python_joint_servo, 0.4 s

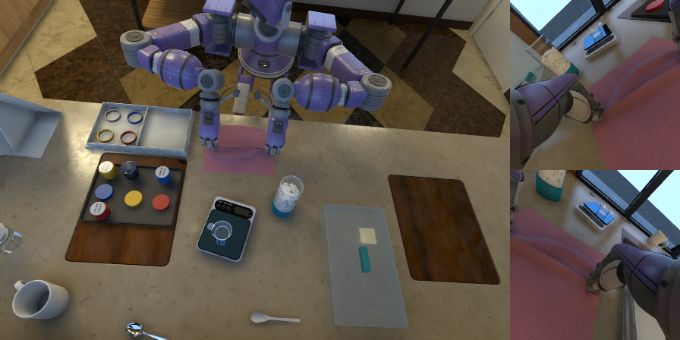R joints 131 51 -89 126 60 -81 74, 515 -124 866, 0 0 -100, 100 6 0, 0, tips 14 37 127, 24 47 125, 7 48 126, -10 40 66. L joints 135 39 -93 126 60 -88 91, 503 72 866, 0 0 -100, -100 -6 0, 0, tips 15 -35 127, 24 -49 125, 6 -48 126, -10 -40 66. Torso joints 260. Base. Camera 1078 26 1697, -51 1 -86, -14 99 9
right.servo_j([2.293, 0.893, -1.556, 2.207, 1.044, -1.405, 1.298])
right.gripper.move(0.000)
right.move_thumb(0.014, 0.037, 0.127)
right.move_index(0.024, 0.047, 0.125)
right.move_middle(0.007, 0.048, 0.126)
right.move_ring(-0.010, 0.040, 0.066)
left.servo_j([2.362, 0.683, -1.626, 2.194, 1.050, -1.539, 1.593])
left.gripper.move(0.000)
left.move_thumb(0.015, -0.035, 0.127)
left.move_index(0.024, -0.049, 0.125)
left.move_middle(0.006, -0.048, 0.126)
left.move_ring(-0.010, -0.040, 0.066)
torso.move(0.260)
base.move(0.000, 0.000, 0.000)

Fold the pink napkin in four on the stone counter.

right.servo_j([2.283, 0.892, -1.565, 2.205, 1.026, -1.399, 1.300])
right.move_thumb(0.020, 0.079, 0.107)
right.move_index(0.018, 0.031, 0.117)
right.move_middle(0.004, 0.031, 0.115)
right.move_ring(-0.010, 0.040, 0.063)
left.servo_j([2.354, 0.682, -1.635, 2.191, 1.036, -1.535, 1.595])
left.move_thumb(0.020, -0.078, 0.105)
left.move_index(0.017, -0.031, 0.116)
left.move_middle(0.003, -0.030, 0.114)
left.move_ring(-0.010, -0.040, 0.063)
